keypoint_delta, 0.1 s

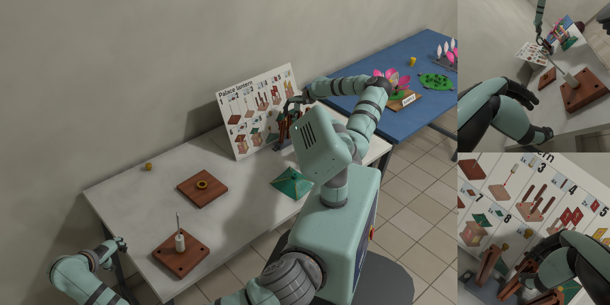R 279 1034 1431, -20 97 -16, -63 0 78, 19, tips 13 24 105, 19 56 105, 3 55 104. L -292 988 677, 14 94 31, -38 34 -86, 40, tips 13 -13 104, 18 -65 105, 4 -66 105. Base. Camera 1167, 1 66 75, 100 -2 0

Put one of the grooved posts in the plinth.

R500500500488500515512500485t501506500i500496500m500496499 L500500500502498504498501496t500500500i500500499m500500500 B500500500
